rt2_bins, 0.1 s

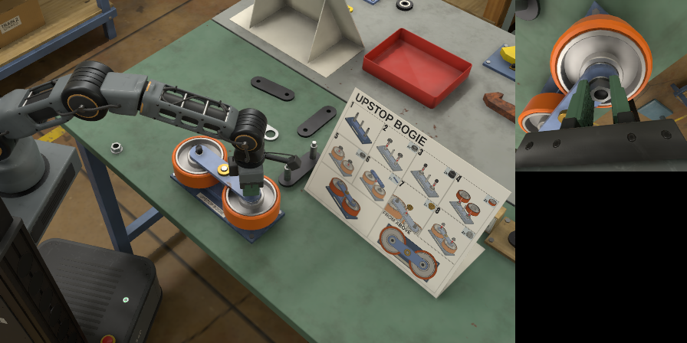R 103 -602 123, 0 -1 -100, -95 -32 0, 24. Base. Camera -725 -828 1229, 61 15 -78, 24 -97 0

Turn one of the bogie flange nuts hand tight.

0 128 128 128 128 128 127 158 128 128 128
